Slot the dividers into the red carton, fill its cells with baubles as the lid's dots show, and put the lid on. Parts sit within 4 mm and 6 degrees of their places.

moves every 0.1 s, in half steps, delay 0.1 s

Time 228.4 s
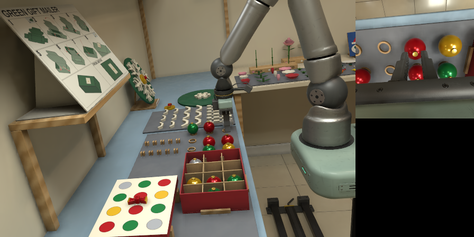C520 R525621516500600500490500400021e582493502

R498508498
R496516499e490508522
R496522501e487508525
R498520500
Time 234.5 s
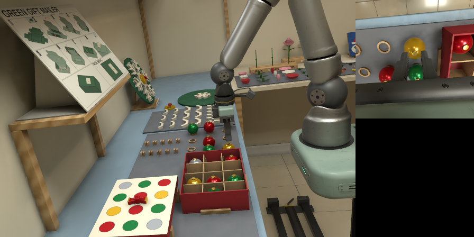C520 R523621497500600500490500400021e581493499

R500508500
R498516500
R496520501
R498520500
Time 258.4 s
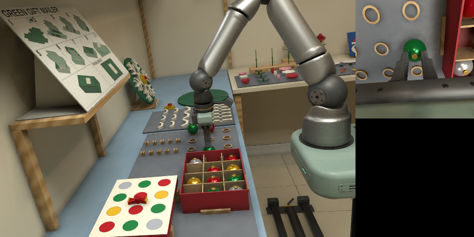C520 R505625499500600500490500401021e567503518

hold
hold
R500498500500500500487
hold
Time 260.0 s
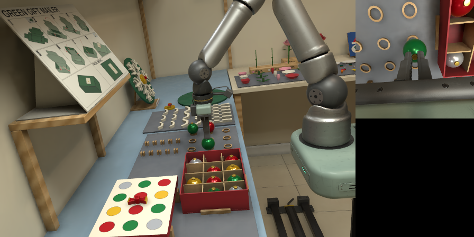C520 R505612496499600500490500401009e576497511

R503474414
R506492415
R504502438
R503502461
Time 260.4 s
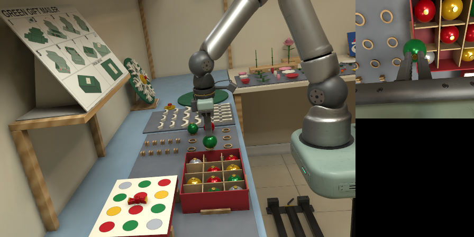C520 R506607478499600500490500401009e575496504

R500502482e491504506
Re496504509
hold
hold
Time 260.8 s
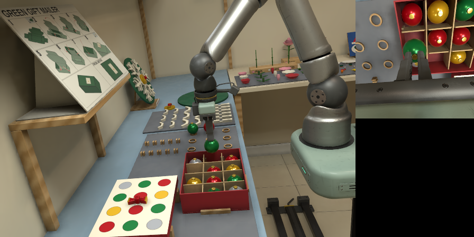C520 R506608475500600500490500401009e574496505

R500508500
R500520500
R500538500
R500550500
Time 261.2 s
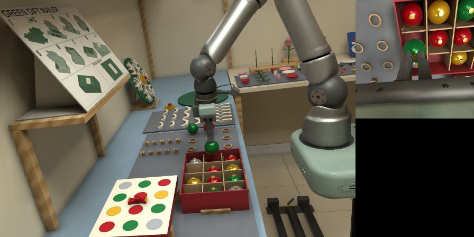C520 R506611475499600500490500401009e570498506

R500554500
R500548500
R500538500
R500526500
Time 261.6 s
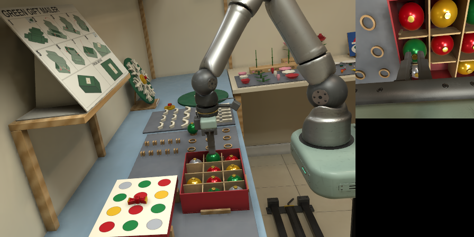C520 R506622475500600500490500401009e563501508

R500514500
R500506500500500500512
hold
hold
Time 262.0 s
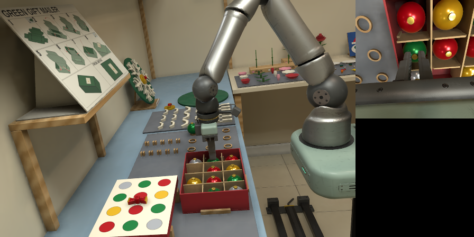C520 R506625475500600500490500401021e561502508

hold
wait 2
R500484500
R499468506
R496458529
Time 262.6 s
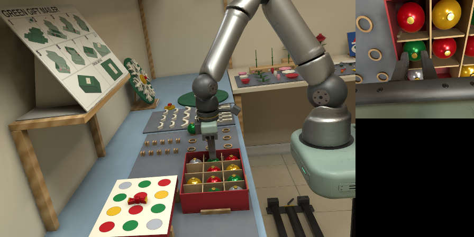C520 R506621475499600500490500401021e564501508

R491460557e538490519
R486474584e531498533
R484490603e520506541
R485500609
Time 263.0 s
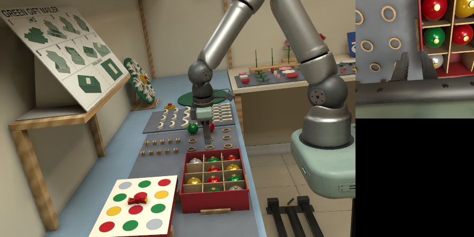C520 R503615492500600500490500401021e571500514

R485500609
R482500607
R483500609e505520548
R482498607e506524550
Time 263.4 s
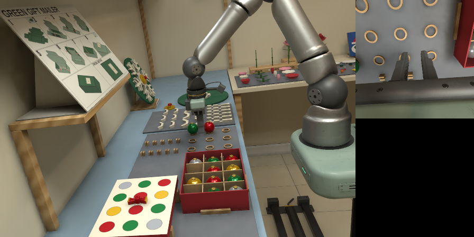C520 R500615516500600499490499401021e573503524

R485498609e503524548
R482500607e501526547
R482500607e499530547
R485500601e498530543
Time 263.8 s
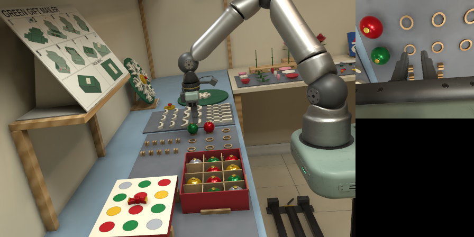C520 R496615540500600499490499401021e573509535

R487500590e497528539
R489510569
R493518546
R494524524
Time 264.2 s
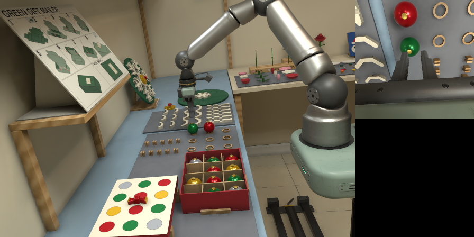C520 R494617556500600499490499401021e572515542

R498526511
R500518502
hold
hold
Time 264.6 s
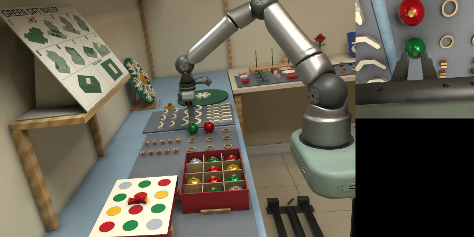C520 R494621557500600500490500401021e571517544

hold
R498508500
R496516499
R496520499
R498520498
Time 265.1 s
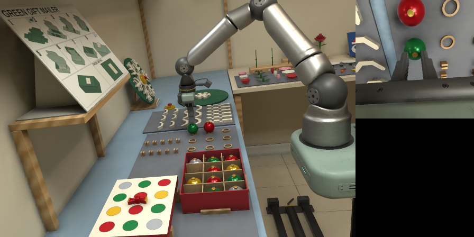C520 R493624557500600500490500401021e570518544

R500514500
hold
hold
R500500500500500500487
hold
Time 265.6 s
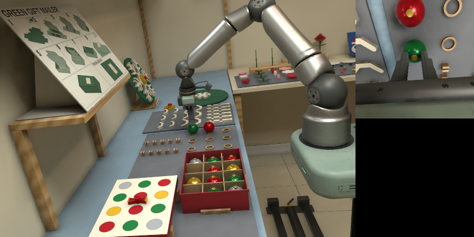C520 R493625557500600500490500401021e569519545

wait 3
R500502500500500500497
hold
hold
R500488500
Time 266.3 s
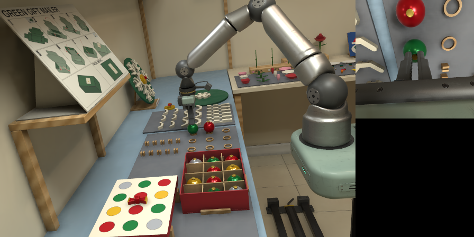C520 R493625557500600500490500401009e569519545

R500470498
R498442492e517478484
R498424478e521470473
R500430449e517464460
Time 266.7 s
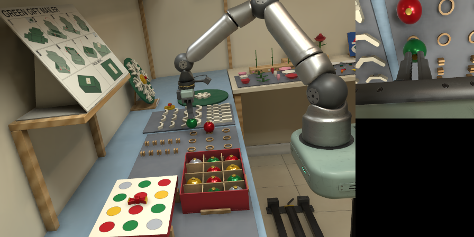C520 R493614555500600500490500401009e572514541

R499448421e509464453
R498472405e499468455
R496492399e492476459
R496500395e488482460
